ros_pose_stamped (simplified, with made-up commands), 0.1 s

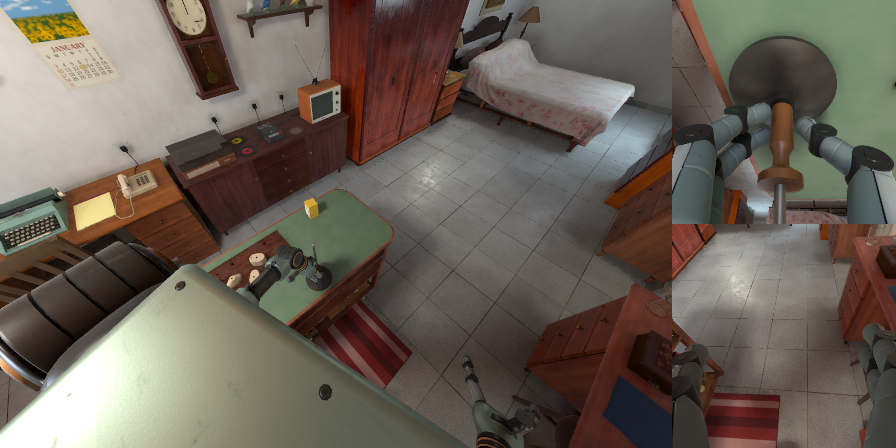R 328 -298 244, 85 -18 -50, -23 -97 -3, 126, tips 0 -75 146, 12 74 147, -12 74 147. L 432 299 61, 34 -15 -93, 42 91 1, 20, tips 0 19 146, 12 -19 147, -12 -17 147. Base. Head 30 52. Camera 115 14 907, 53 32 -78, 50 -87 -1
right_pose: {position: {x: 0.3283, y: -0.2976, z: 0.2440}, orientation: {x: 0.859, y: -0.105, z: 0.499, w: 0.046}}
right_gripper: {position: 0.1261}
right_thumb: {thumb_x: 0.0000, thumb_y: -0.0749, thumb_z: 0.1456}
right_index: {index_x: 0.0115, index_y: 0.0736, index_z: 0.1467}
right_middle: {middle_x: -0.0115, middle_y: 0.0736, middle_z: 0.1467}
left_pose: {position: {x: 0.4318, y: 0.2993, z: 0.0606}, orientation: {x: 0.213, y: 0.959, z: -0.037, w: 0.186}}
left_gripper: {position: 0.0198}
left_thumb: {thumb_x: 0.0000, thumb_y: 0.0189, thumb_z: 0.1459}
left_index: {index_x: 0.0115, index_y: -0.0188, index_z: 0.1465}
left_middle: {middle_x: -0.0115, middle_y: -0.0172, middle_z: 0.1470}
base: {forward: 0.0000, left: 0.0000, turn_left: 0.000}
head: {pan: 0.523, tilt: 0.908}

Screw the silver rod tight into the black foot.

right_pose: {position: {x: 0.3284, y: -0.2978, z: 0.2441}, orientation: {x: 0.859, y: -0.106, z: 0.499, w: 0.046}}
left_pose: {position: {x: 0.4318, y: 0.2980, z: 0.0606}, orientation: {x: 0.005, y: 0.982, z: 0.002, w: 0.190}}
left_gripper: {position: 0.0228}
left_thumb: {thumb_x: 0.0000, thumb_y: 0.0194, thumb_z: 0.1459}
left_index: {index_x: 0.0115, index_y: -0.0196, index_z: 0.1465}
left_middle: {middle_x: -0.0115, middle_y: -0.0198, middle_z: 0.1465}
base: {forward: 0.0001, left: 0.0001, turn_left: 0.000}
